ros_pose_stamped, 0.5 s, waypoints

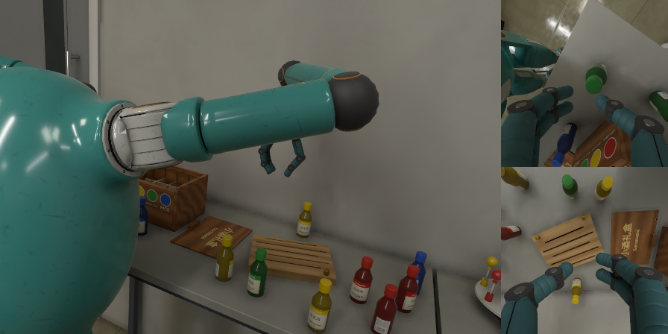R 393 -344 273, 0 0 -100, -1 100 0, 28, tips 0 -23 145, 12 22 146, -12 22 147. L 272 225 146, -16 -11 -98, 85 49 -19, 28, tips 0 23 145, 12 -22 147, -12 -22 147. Base. Camera -456 -618 541, 88 37 -29, 42 -90 12
right_pose: {position: {x: 0.3931, y: -0.3437, z: 0.2727}, orientation: {x: -0.004, y: 1.000, z: 0.002, w: 0.001}}
right_gripper: {position: 0.0283}
right_thumb: {thumb_x: 0.0000, thumb_y: -0.0233, thumb_z: 0.1452}
right_index: {index_x: 0.0115, index_y: 0.0222, index_z: 0.1462}
right_middle: {middle_x: -0.0115, middle_y: 0.0221, middle_z: 0.1465}
left_pose: {position: {x: 0.2723, y: 0.2250, z: 0.1459}, orientation: {x: -0.498, y: -0.862, z: 0.087, w: 0.043}}
left_gripper: {position: 0.0280}
left_thumb: {thumb_x: 0.0000, thumb_y: 0.0229, thumb_z: 0.1452}
left_index: {index_x: 0.0115, index_y: -0.0222, index_z: 0.1468}
left_middle: {middle_x: -0.0115, middle_y: -0.0222, middle_z: 0.1468}
base: {forward: 0.0000, left: 0.0000, turn_left: 0.000}

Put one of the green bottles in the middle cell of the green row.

right_pose: {position: {x: 0.3933, y: -0.3435, z: 0.2726}, orientation: {x: -0.004, y: 1.000, z: 0.002, w: 0.001}}
right_gripper: {position: 0.0285}
right_thumb: {thumb_x: 0.0000, thumb_y: -0.0234, thumb_z: 0.1452}
right_index: {index_x: 0.0115, index_y: 0.0224, index_z: 0.1461}
right_middle: {middle_x: -0.0115, middle_y: 0.0222, middle_z: 0.1465}
left_pose: {position: {x: 0.2753, y: 0.2418, z: 0.1469}, orientation: {x: -0.500, y: -0.864, z: 0.053, w: 0.025}}
left_gripper: {position: 0.0278}
left_thumb: {thumb_x: 0.0000, thumb_y: 0.0228, thumb_z: 0.1455}
left_index: {index_x: 0.0115, index_y: -0.0220, index_z: 0.1470}
left_middle: {middle_x: -0.0115, middle_y: -0.0220, middle_z: 0.1470}
